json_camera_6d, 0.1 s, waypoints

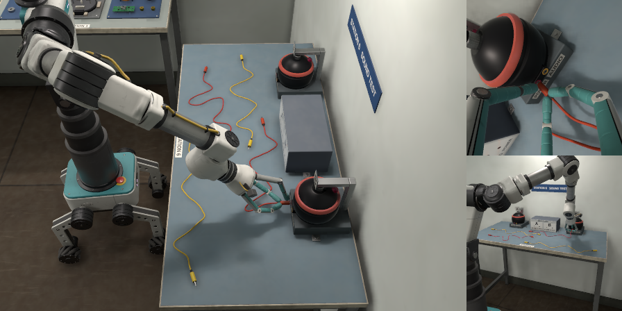R 137 130 1279, 72 41 56, -69 49 53, 15, tips 0 -18 200, 8 9 198, -6 9 198. Base. Camera 1128, 0 -63 -77
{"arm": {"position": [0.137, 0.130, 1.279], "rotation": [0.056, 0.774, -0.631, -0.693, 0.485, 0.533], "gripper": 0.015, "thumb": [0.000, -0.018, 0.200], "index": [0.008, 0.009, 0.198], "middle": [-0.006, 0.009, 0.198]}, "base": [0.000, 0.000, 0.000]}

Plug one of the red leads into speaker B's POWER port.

{"arm": {"position": [0.150, 0.126, 1.276], "rotation": [0.051, 0.772, -0.634, -0.693, 0.484, 0.534], "gripper": 0.000, "thumb": [0.000, -0.018, 0.199], "index": [-0.002, 0.003, 0.195], "middle": [0.003, 0.003, 0.195]}, "base": [0.000, 0.001, 0.000]}
